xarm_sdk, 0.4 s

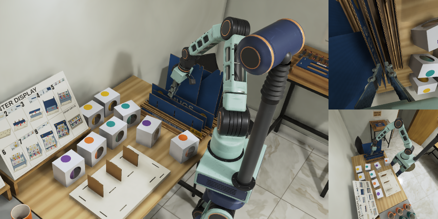R 415 -389 122, 26 -6 -96, 23 97 0, 12. Base. Camera -108 1189 1388, 26 -72 -64, -91 -40 9
arm.set_servo_cartesian([415.0, -389.0, 122.2, 179.7, 15.4, 166.4])
arm.set_gripper_position(74)
base.move(0.0, 0.0, 0.0)

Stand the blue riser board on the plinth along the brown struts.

arm.set_servo_cartesian([415.4, -388.1, 116.2, 180.1, 15.6, 166.4])
